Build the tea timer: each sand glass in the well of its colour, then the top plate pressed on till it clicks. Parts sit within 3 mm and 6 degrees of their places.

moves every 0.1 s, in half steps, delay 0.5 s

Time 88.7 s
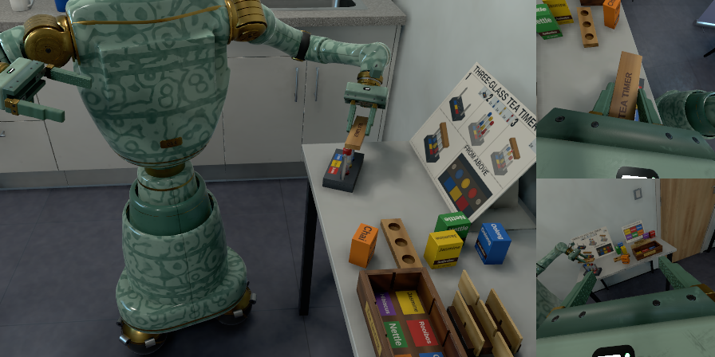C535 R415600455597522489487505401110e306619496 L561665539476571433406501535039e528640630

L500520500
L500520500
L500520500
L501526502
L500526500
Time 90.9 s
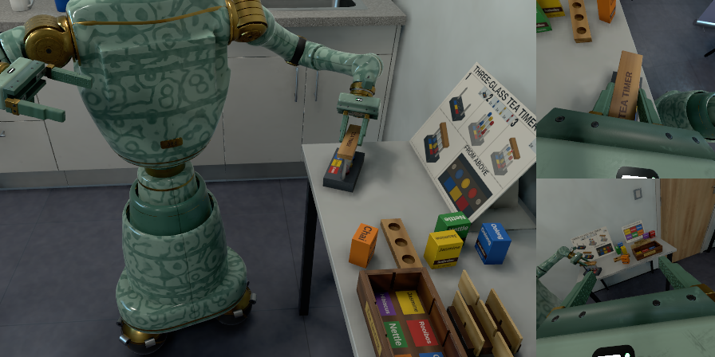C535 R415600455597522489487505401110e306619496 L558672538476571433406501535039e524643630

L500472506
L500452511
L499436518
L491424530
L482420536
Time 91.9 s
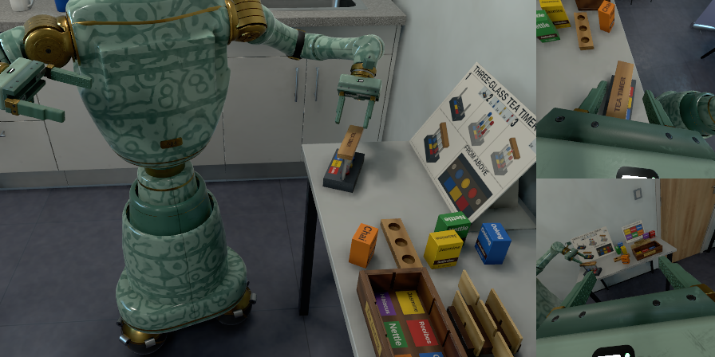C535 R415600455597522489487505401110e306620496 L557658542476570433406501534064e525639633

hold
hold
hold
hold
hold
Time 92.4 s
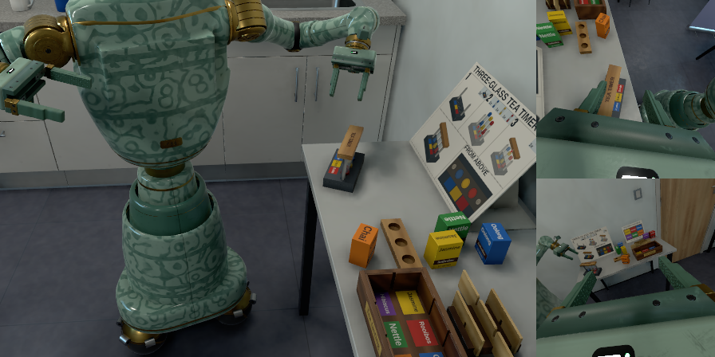C535 R415600455597522489487505401110e306620496 L553643550476570433406501534064e523635637

hold
hold
hold
hold
hold
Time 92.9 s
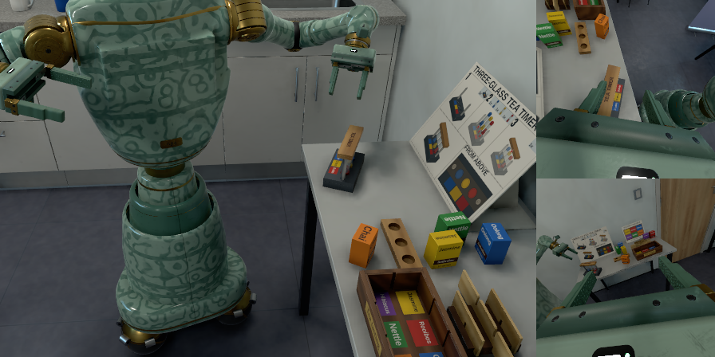C535 R415600455597522489487505401110e306620496 L552643550476570433406501534064e523634637

hold
hold
hold
hold
hold
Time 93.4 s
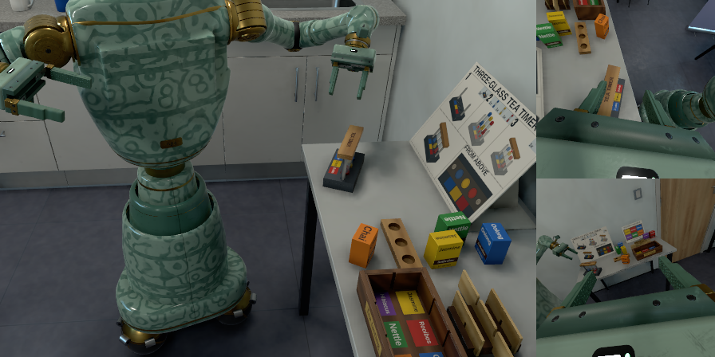C535 R415600455597522489487505401110e306620496 L552643550476570433406501534064e523635637

done
